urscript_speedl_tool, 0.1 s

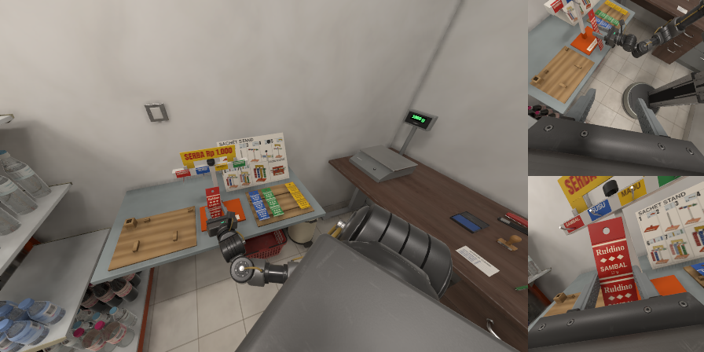R -210 568 509, -49 0 87, 86 15 48, 56. L -454 285 127, 49 78 38, 61 0 -79, 70. Base. Head -49 38. Camera 735, 0 61 79, 100 0 0

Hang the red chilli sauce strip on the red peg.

speedl(in_tool([0.049, -0.190, 0.076, -0.31, 0.50, -0.31]), a=5) # right
rq_move(134) # right
speedl(in_tool([0.000, 0.000, 0.000, 0.00, 0.00, 0.00]), a=5) # left
rq_move(93) # left
set_base([0.000, 0.000, 0.00])
set_head([0.00, 0.00])
